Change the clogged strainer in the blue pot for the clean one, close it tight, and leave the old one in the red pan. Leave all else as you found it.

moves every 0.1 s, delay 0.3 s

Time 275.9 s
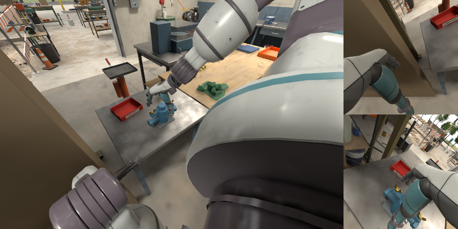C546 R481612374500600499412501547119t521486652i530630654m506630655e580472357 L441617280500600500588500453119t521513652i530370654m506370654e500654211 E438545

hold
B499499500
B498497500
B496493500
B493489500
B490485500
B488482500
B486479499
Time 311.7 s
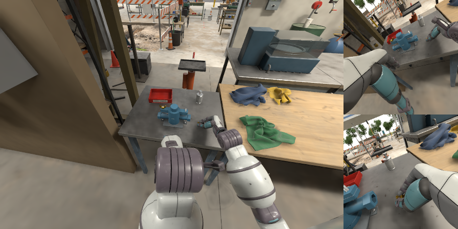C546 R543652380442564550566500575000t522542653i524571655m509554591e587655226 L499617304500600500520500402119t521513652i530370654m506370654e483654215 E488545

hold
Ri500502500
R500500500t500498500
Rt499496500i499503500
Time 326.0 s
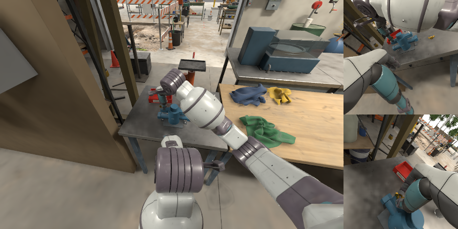C546 R482625391500600500468500595002t521541653i524573655m509554580e579621312 L499617304500600500520500402119t521514652i532371654m507370654e483654215 E488545

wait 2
L500500501
L501499502501501500500e496501503
L503498504502502500500e491502506
L504497506503503500500e486503510
L505496509504503500500e482504513
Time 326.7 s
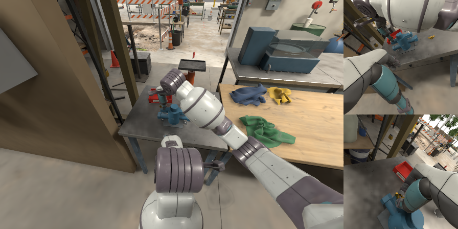C546 R482625391500600500468500595002t521542653i524573655m509555579e579621312 L499617305500600500520500402119t521514652i533371654m509370654e483654215 E488545

L506496511505504499500e478504516
L507495512506505499500e473504519
L508495513506506499500e469504522
Rt503512496 L508494514506507500500e464502526
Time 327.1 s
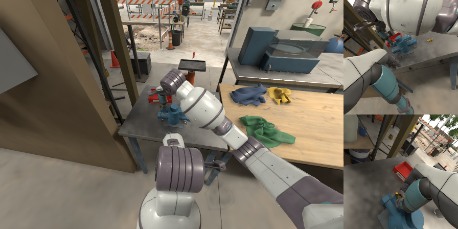C546 R482625392500600500468500595002t521542653i524573655m509555579e579621312 L500616307500600505516505401119t521514652i533371654m509370654e476656220 E488545

L508495514506508500500e460500528
L508495514506508499500e456498530
L507497513505508499500e454496532
L506497513504508499500e451492534
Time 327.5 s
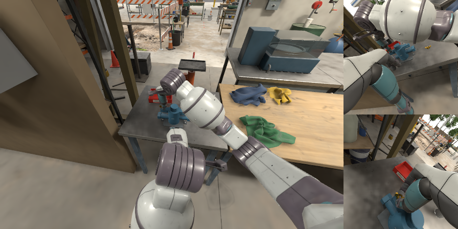C546 R482625391500600500468500595002t521542653i524573655m509555579e579621312 L504614313501599513507513401119t521514652i533371654m509370654e462657231 E488545

L504499513503508500500e448489535
L502500513503508500500e446485535
L499502512501507500500e445482535
L495503512500507500500e444477534
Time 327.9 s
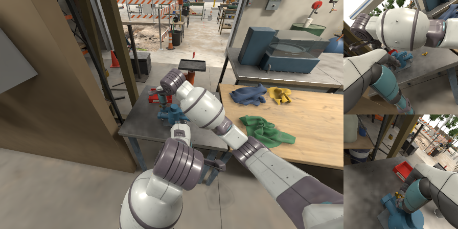C546 R482625391500600500468500595002t522541653i524573655m509555579e579620312 L507612319502598520497520402119t521514652i533371654m509370654e443654245 E488545

L491503511499506500500e444473532
L488504511498505500500e444470530
L485504510497503500500e446466528
L482504510496502501500e448463525
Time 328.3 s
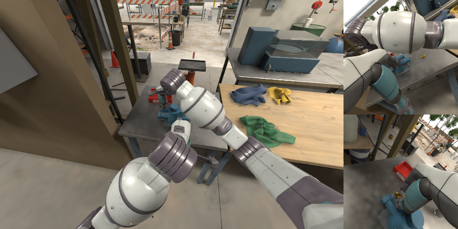C546 R482625391500600500468500595002t522541653i524573655m509555579e579621312 L506613323503598521487522403119t521514652i533371654m509370654e421645259 E488545

L479503509495501501500e451462522
L477502509494500500500e453461518
L475501509494498500500e456461515
L474499508495497500500e459461512
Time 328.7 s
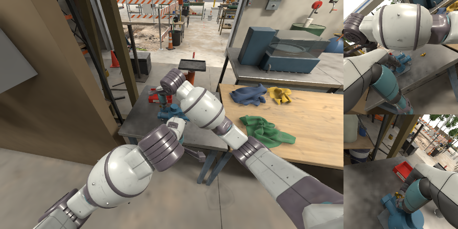C546 R482625391500600500468500595002t522541653i524573655m509555579e579621312 L500615327502598517483517403119t521514652i533371654m509370654e400631269 E488545

L474499507495497500500e463463509
L475498506495497500500e467466506
L476497505495496500500e471468504
L479496504496496500500e475471503
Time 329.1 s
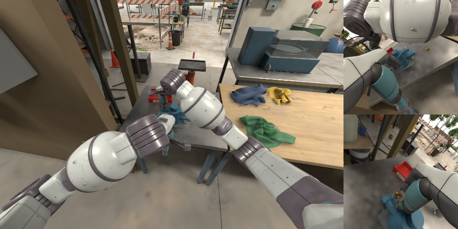C546 R482625391500600500468500595002t522541653i524573655m509555579e579621312 L490616330501599510485510402119t521514652i533371654m509370654e383615274 E488545

L481496503496496500500e479474501
L484497503496496500500e482478501
L487497502497497500500e486482500
L490498502498498500500e489488499
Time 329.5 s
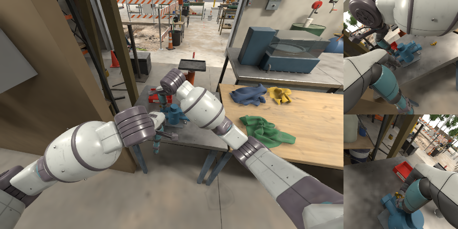C546 R482625391500600500468500595002t522541653i524573655m509555579e579620312 L481615332500600504490504401119t521514652i533371654m509370654e373603276 E488545

L493498501e493492499
L496499501499499500500e496496500
L499500500
hold
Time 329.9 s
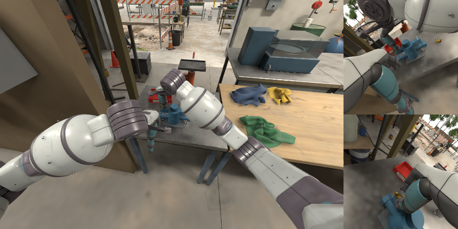C546 R482625392500600500468500595002t522541653i524573655m509555579e579621312 L476614333500600501494501400119t521514652i533371654m509370654e368598276 E488545

hold
hold
R500493500 L495499506500502500500t500499500i500504501m500502500
R500485500 L490498512500504500500t500495501i500508501m500505500
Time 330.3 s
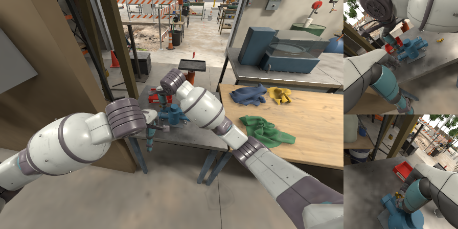C546 R482625391500600500468500595002t522541653i524573655m509555579e579621312 L475614333500600500495500400119t521514652i533371654m509370654e368598276 E488545

R500477500500498500500 L484497518501505499500t500492501i500511501m500508500
R502477501500495500500 L482498520500506499500t500490501i501511500m500510500
R510482506500494500500 L480498523500506500500t500490501i501510500m500511500
R519490511500494500500e517489504 L480497524500505500500t500489500i500510500m500511500e486487492
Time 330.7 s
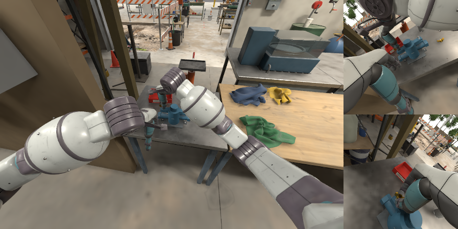C546 R482621391499600500468500595002t522541653i524573655m509555579e578619313 L473613336500600500491500400115t522511653i533377655m509373654e365596274 E488545

R532496518500494500500 L480497525501505500500t500489500i500510500m500511500
R542498523500494500500 L480496525501505500500t500489500i500511500m500511500
R544501523500495500500 L480497524500506500500t500490500i500509500m500511500
R539502521500495500500 L479497524500505499500t500490500i500504500m500505500
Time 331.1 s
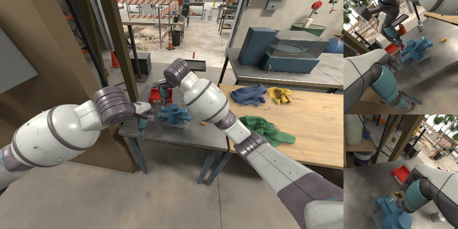C546 R487615394500600500460500592002t522541653i524573655m509555579e584614315 L465612345500600500484500401088t522497653i534390655m509387654e360591270 E488545

R529507516500494500500 L479497525500505499500t500497500i500503500m500505500
R522514512500494500500 L478497525501505500500t500497500m500504500
R520526511500494500500 L479497525501506500500t499500500m500501500
R523536513500495500500 L479497524501505500500t500493499i500505499m500503499e494491498
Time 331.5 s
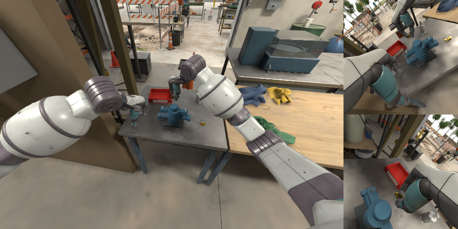C546 R503615403500600500453500588002t522541653i524573655m509555579e594611313 L457611355500600500476500403066t522485653i534400655m509398654e356588268 E488545

R526544514500495500500 L480497524500505500500t500499500i500500499m500501500e495490500
R527547515500494500500 L481497524500505500500t500497500i500501500m500503500
R526547514500494500500 L482498521500506500500t500501500i500497500m500500501
R523544513500495501500 L484498518501505500500
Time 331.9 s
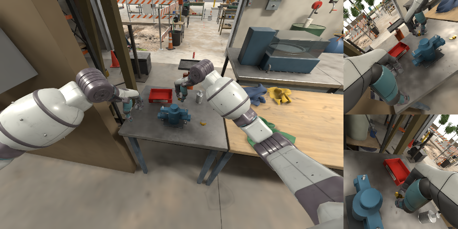C546 R512626408500600500446500584002t522541653i524573655m509555579e600613308 L448610365500600500469500405059t521482653i534404654m509401654e354584268 E488545

R517536509501495501500 L487497515501505500500t500501500i500499500m500499500
R511528506501495500500 L490498511501505499500
R505519502 L494498507
R501513501 L498500502500501500500
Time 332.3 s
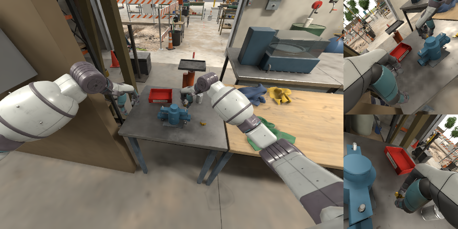C546 R522645413500600499440500580002t522542653i524573655m509555579e603616303 L442609373500600500461500408060t521482653i534401654m509402655e354582268 E488545

R499507499 L500500500
hold
R500501500
R500501500
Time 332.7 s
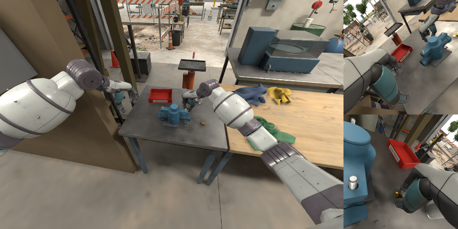C546 R524652414500600500437500577002t522541653i524573655m509555579e603617302 L440608376500600500458501409061t521483653i534401654m509401654e354582269 E488545

hold
Rt501506498i501494498
R500500500t500499500i500499500
R500499500i500501500
Ri500501500
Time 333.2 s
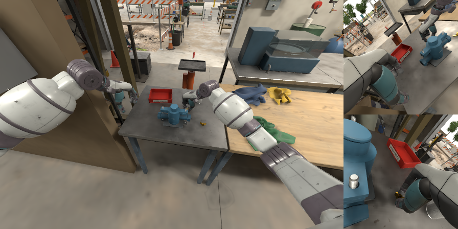C546 R524652414500600500437500577003t522541653i524573655m509555579e603617302 L440608376500600500458501409061t521483653i534401654m509401654e354582269 E488545

Rt501500500i500501500
Rt500499500i500501500
Rt500495500i499505500m500500501
Rt500491500i499510499m500499506
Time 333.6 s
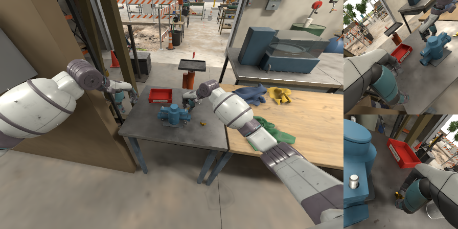C546 R524652414500600500437500577005t522539653i524575655m509555579e603617302 L440608376500600500458501409061t521483653i534401654m509401654e354582269 E488545

Rt500493500i499508499m500499505
Rt500497500m500499509
hold
Rm500500506
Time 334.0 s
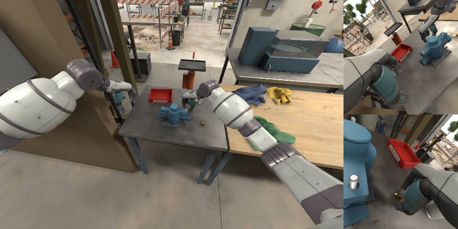C546 R524652414500600500437500577016t522532653i523583655m509554583e603617302 L440608376500600500458501409061t521483653i534401654m509401654e354582269 E488545

R500495500t500498500i500502500 L509500502
R500486500m499500503 L524501505
R501479499500501500500 L540502508
R503477496500503500500 L551503511e528505532
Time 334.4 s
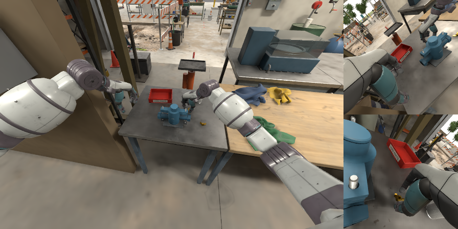C546 R524651414500600500437500577017t522532653i523585654m509554591e604617303 L440608376500600500458501409061t521483653i534401654m509401654e354582269 E488545

R506474488501506501500 L556503512
R509469478501508501500 L557502512
R511466469501509501500 L557502511500500500500
R513465464501509501500 L557502511
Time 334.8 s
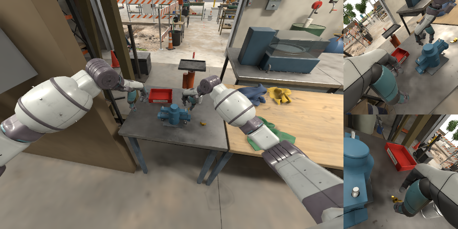C546 R525642412500600501440499580019t521530653i523586654m508554592e606615302 L459609380500600500458500409061t521483653i534401654m509401654e365585281 E488545

R514465463501509501500 L556503511e539502531
R514466463501509501500 L555503511500500500500
R514467463501509501500 L548502510
R513467464501509501500 L540502508
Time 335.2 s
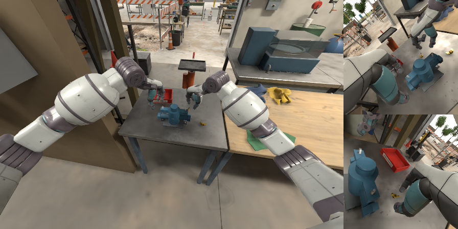C546 R530628399498600503451496587019t521530653i523586654m508554592e616614295 L482611384500600500458500409061t521483653i534401654m509401654e381587294 E488545

R512471468500509500500 L526501505
R509476474500509500500e514491493 L512500503
R506485483500507501500e510494495
R502493492
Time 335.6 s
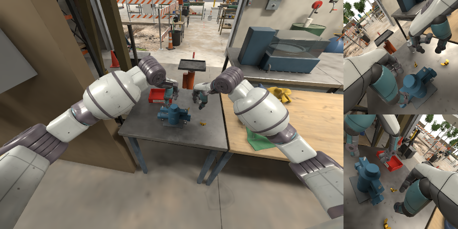C546 R535615385498600506462494592019t521530653i523586654m508554592e624612289 L498611387500600499458499409061t521483653i534401654m509401654e393587302 E488545

hold
hold
hold
L502509501
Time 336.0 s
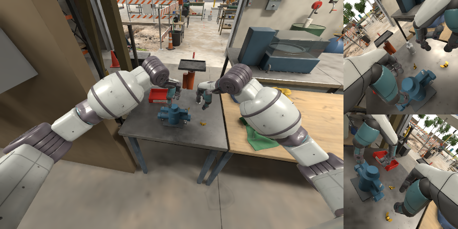C546 R537611381497600507468493594019t521530653i523586654m508554592e627610288 L499611388500600500458500409061t521483653i534401654m509401654e394588303 E488545

L505519503
L505524503
L502521502t500498500i500502500m500502500e501507497
L501517501t500495500i500505500m500505500
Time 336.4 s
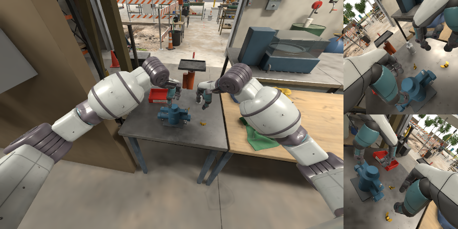C546 R537611381497600506468493594019t521530653i523586654m508554592e627610288 L500614388500600500458500409061t521483653i534401654m509401654e395589302 E488545

L500515500t500495500
L500511499t500495500i500505500m500505500
Lt500496500i500505500m500505500
Lt500496500m500505500
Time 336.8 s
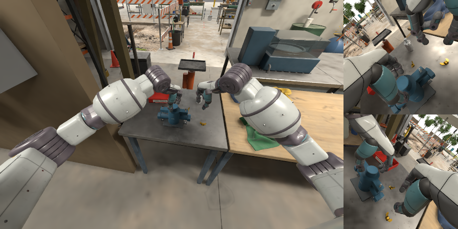C546 R537611381497600506468493594019t521530653i523586654m508554592e627610288 L500622389500600500458500409053t521479653i534405654m509405654e396592301 E488545

L500500501t500496500i500504500m500505500
Lt500496500i500504500m500505500
L500500500t500496500i500504500m500505500
Lt500501500i500504500m500505500
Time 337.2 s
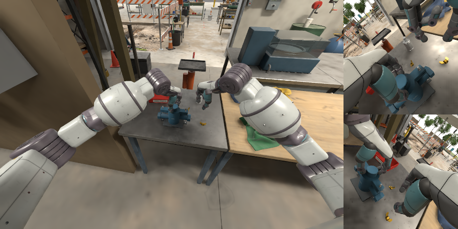C546 R537611381497600506468493594019t521530653i523586654m508554592e627610288 L500623389500600500458500409043t522475653i534410654m509411654e396593300 E488545

Lt500496499i500502500m500502499
Lt501486497i499506499m500505498
Lt502476495i499509498m500509497
Lt502474494i499511497m500510496
Lt502475494i499512497m500512496
Lt502475494i498513497
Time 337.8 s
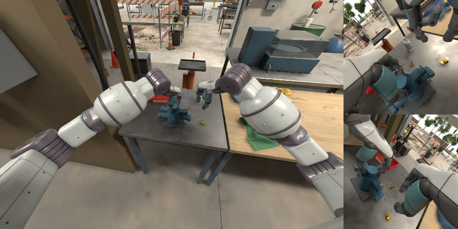C546 R537611381497600506468493594019t521530653i523586654m508554592e627610288 L500623389500600500458500409038t521473653i534414655m509415654e396593300 E488545

hold
L500497500
L500494500
L500490500
L500487500
L501489500
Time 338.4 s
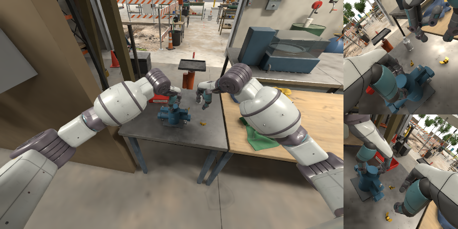C546 R537611381497600506468493594019t521530653i523586654m508554592e627610288 L500623389500600500458500409037t521471653i534414655m509415654e396593300 E488545

L501493499
hold
hold
L499498500
